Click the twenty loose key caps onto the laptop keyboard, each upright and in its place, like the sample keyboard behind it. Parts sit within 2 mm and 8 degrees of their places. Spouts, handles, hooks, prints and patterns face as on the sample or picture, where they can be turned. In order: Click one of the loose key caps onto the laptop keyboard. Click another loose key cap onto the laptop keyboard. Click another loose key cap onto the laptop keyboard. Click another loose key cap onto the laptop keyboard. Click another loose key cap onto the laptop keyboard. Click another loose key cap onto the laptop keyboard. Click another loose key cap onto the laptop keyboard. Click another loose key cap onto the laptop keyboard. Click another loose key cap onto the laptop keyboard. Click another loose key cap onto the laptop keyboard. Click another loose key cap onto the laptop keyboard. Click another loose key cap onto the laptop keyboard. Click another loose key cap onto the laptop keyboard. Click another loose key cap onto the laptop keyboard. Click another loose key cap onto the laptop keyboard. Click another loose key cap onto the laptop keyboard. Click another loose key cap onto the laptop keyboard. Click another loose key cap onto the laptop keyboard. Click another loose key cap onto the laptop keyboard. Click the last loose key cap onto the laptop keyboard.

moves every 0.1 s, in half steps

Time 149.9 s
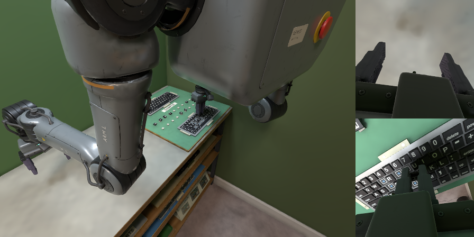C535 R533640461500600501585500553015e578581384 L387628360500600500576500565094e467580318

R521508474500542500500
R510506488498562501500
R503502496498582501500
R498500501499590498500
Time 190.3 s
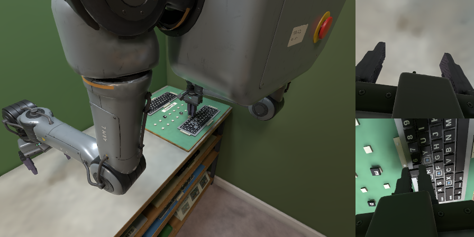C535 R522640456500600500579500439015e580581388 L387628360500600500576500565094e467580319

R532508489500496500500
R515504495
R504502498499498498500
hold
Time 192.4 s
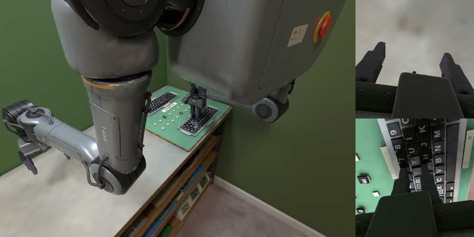C535 R525644456500600500581500441022e580581386 L387628360500600500576500565094e467580318

R487508511
R495516503
R499518498
R499520498
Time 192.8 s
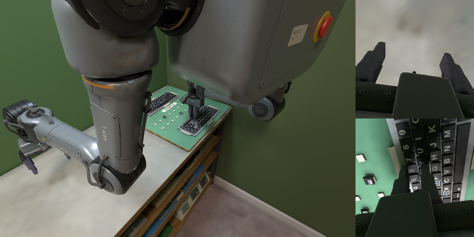C535 R523645458500600500581500441022e579581387 L388628360500600500576500565094e467580318

R501522497
hold
hold
R499500498
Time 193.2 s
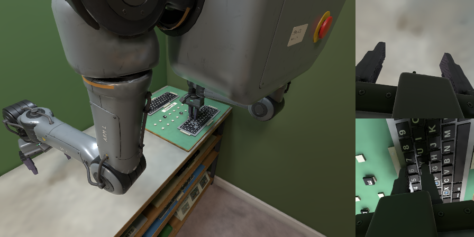C535 R523645458500600499581499441023e578581388 L388628360500600500576500565094e467580318

R495482498503502501500
R474474502501508502500
R451480504501510502500
R421486508501512502500
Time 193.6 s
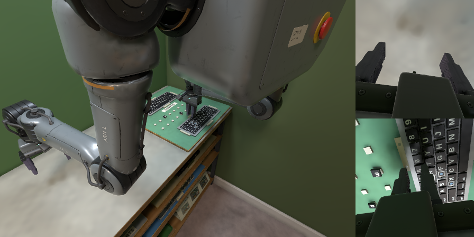C535 R517641458500600500578500437022e577582391 L388628360500600500576500565094e467580318

R406490508500512500500
R400492509500512500500
R399496507500510500500
R410502507500510500500
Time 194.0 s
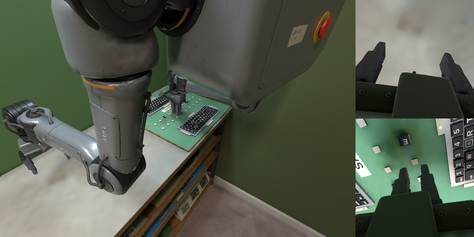C535 R496639459500600500572500431022e564580401 L387628360500600500576500565094e467580318

R423504507500512500500
R445506505501512502500
R465508502501510502500
R484506499500506500500
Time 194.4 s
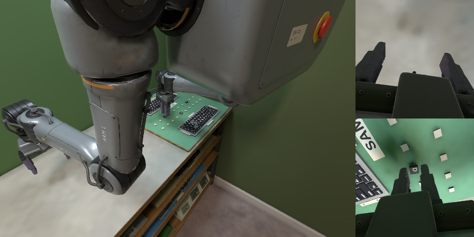C535 R483641460500600500566500425022e553577405 L387628360500600500576500565094e467580318

hold
hold
hold
hold
hold
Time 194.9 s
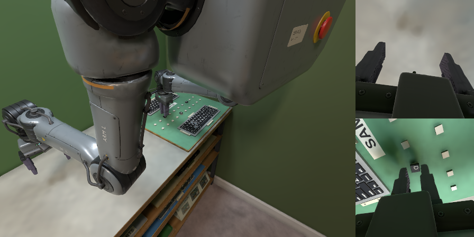C535 R482641460500600500565500424022e552577406 L387628360500600500576500565094e467580318

R500512500
R502522499
R500522500
R500514500
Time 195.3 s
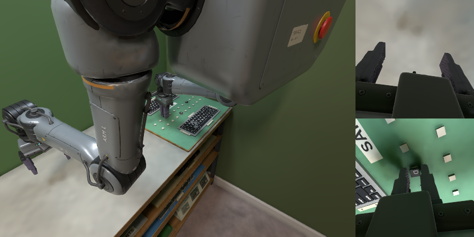C535 R482645460500600500565500424022e551577405 L387628360500600500576500565094e467580318

R500506500
hold
hold
R500500500500500500486
hold
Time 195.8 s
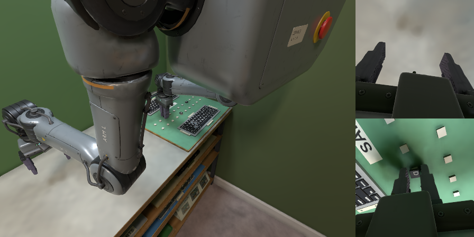C535 R482645460500600500565500424022e551577405 L387628360500600500576500565094e467580318

hold
hold
hold
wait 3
R500488500500496500500
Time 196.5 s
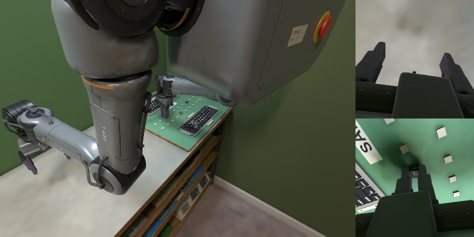C535 R483645460500600500565500424015e551577405 L387628360500600500576500565094e467580318

R504476498500490500500
R522478494500478500500
R542486486500468500500
R565492477500462500500
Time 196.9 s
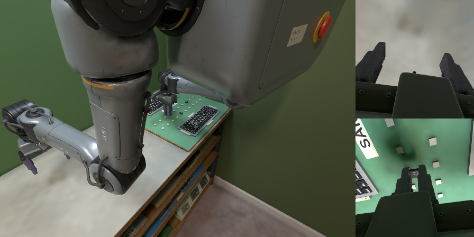C535 R489640458500600500579500438015e557579403 L387628360500600500576500565094e467580319

R578492473500462500500
R583494470500462500500
R583498470500462500500
R583500470499460498500
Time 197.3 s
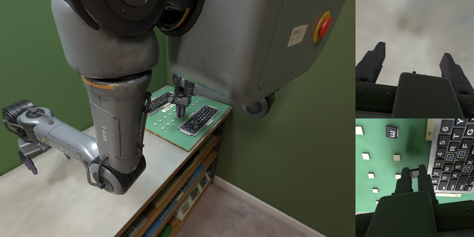C535 R507639452499600501593501464015e574582394 L387628360500600500576500565094e467580319

R582502471499460498500
R573504475500462500500
R561506479500462500500
R545508482499462498500
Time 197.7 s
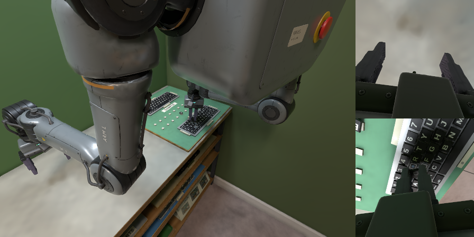C535 R522640446500600500600500493015e585581382 L387628360500600500576500565094e467580318

R529508490500458500500
R513504496500434500500
R504502498500408500500
R500502500500396500500
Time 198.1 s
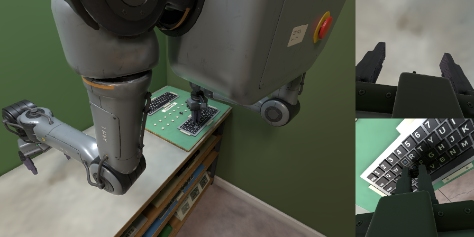C535 R525641446500600500588500548015e586580379 L387628360500600500576500565094e467580318

R500500500500394500500
R500500500500394500500
R500500500500394500500
R500500500500394500500
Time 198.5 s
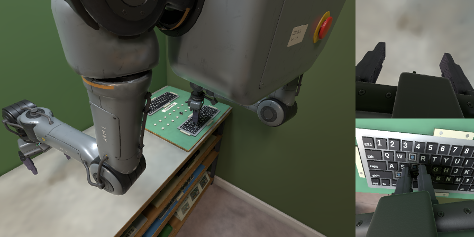C535 R525641445499600500525500597015e583580378 L387628360500600500576500565094e467580318

R498500501500394500500
R498500501500394500500
R500500500500394500500
R500500500500394500500e476502514
